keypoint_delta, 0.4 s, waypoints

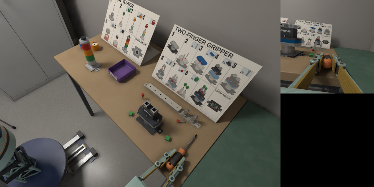R 133 666 166, 73 7 68, 68 0 -73, 31. Base. Camera 687, -1 80 60, 100 1 0

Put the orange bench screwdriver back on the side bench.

R500503501520500477478500522 B500500500
